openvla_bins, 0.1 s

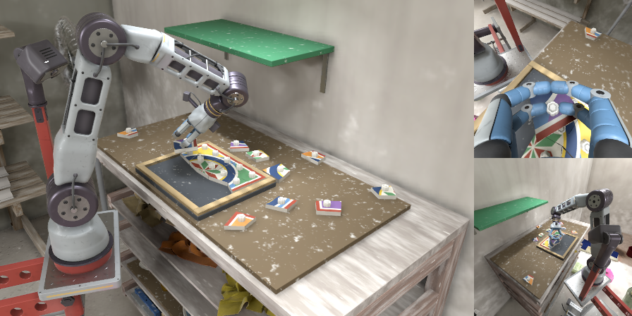R -174 -62 1380, -66 51 55, 29 -50 82, 0, tips 18 -9 130, 18 4 130, -18 16 130, -18 -17 131. Base. Camera 712, 0 -88 -47

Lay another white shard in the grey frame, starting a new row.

126 129 127 127 104 117 0 128 128 128 128 128 128 128 128 128 128 128 128 128 128 128
